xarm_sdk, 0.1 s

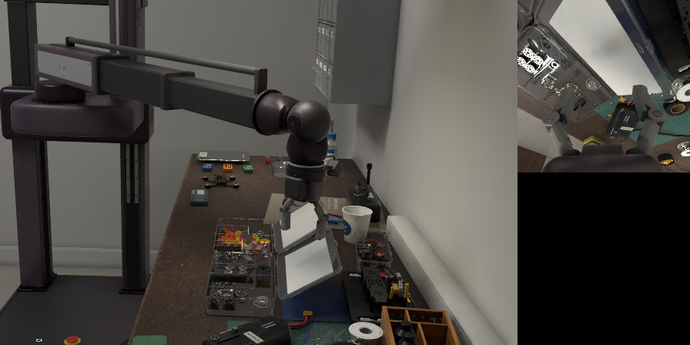R 863 641 122, 0 0 -100, 60 80 0, 59. Camera 1912 525 509, -97 3 -26, 2 100 4
arm.set_servo_cartesian([863.0, 641.0, 122.2, 179.9, -0.2, 142.8])
arm.set_gripper_position(722)

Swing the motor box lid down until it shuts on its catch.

arm.set_servo_cartesian([852.6, 657.8, 122.0, 179.9, -0.2, 157.3])
